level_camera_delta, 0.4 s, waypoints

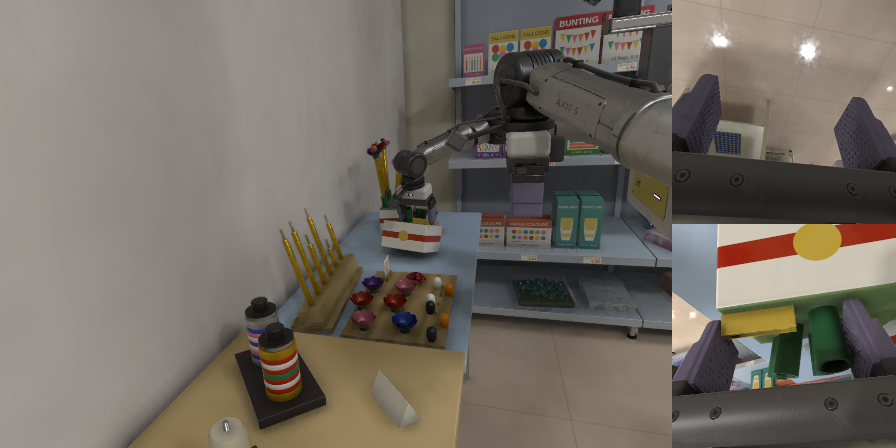R 214 392 1243, 12 98 17, -82 0 57, 86. L 268 183 620, 0 100 0, 34 0 94, 94. Base. Camera 525, -3 30 95, 100 9 0

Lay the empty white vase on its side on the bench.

R539490557456501531495 L500500501 B500500500
